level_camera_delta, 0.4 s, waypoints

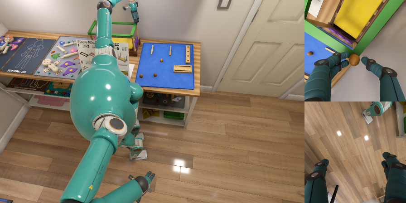R -90 960 29, 1 100 1, 49 -1 87, 126, tips 0 -75 146, 12 74 147, -12 74 147. L -189 776 1266, 1 100 0, -40 1 92, 29, tips 0 23 145, 12 -22 146, -12 -23 147. Base. Camera 1024, -5 86 51, 100 5 0

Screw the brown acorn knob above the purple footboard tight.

Ri500500500m500500500 L499500498500394500501i500499500m500500500 B500500500
